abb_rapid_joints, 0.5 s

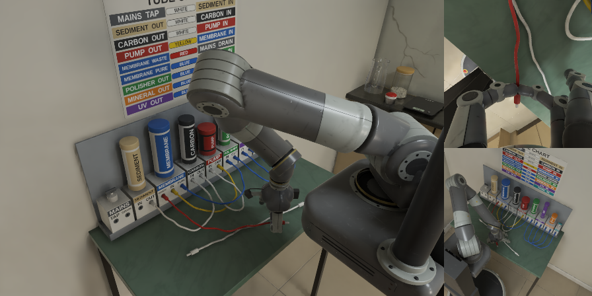R joints -55 65 -44 144 -48 -48 140, 347 12 920, 6 -4 -100, 76 -64 7, 0, tips 0 -12 158, 30 99 175, 0 9 159, -30 104 173. Torso joints 970. Base. Camera -139 623 1715, 65 -53 -55, -63 -78 0
MoveAbsJ [-55.0,65.1,-43.6,144.1,-48.3,-47.6,140.2], vmax, fine, tool0;
g_MoveTo 0.0;
Set_thumb [0.0,-12.3,158.2];
Set_index [30.3,98.9,174.6];
Set_middle [0.0,9.3,158.8];
Set_ring [-30.3,104.5,172.5];
Set_torso [969.7];
Set_base [0.0,0.0,0.0];

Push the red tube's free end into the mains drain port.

MoveAbsJ [-55.0,64.3,-44.0,144.1,-49.8,-46.9,140.8], vmax, fine, tool0;
Set_thumb [0.0,4.7,147.3];
Set_index [30.3,94.9,176.6];
Set_middle [0.0,-14.7,142.8];
Set_ring [-30.3,107.5,170.3];
